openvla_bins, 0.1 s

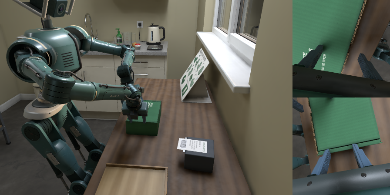R -41 109 1048, 8 61 79, 99 4 -13, 54. L -67 54 1192, 22 90 39, -97 14 21, 87. Base. Camera 618, -2 -91 -41

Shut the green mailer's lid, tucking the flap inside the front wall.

128 128 128 128 128 128 125 128 128 128 128 128 128 200 128 128 128
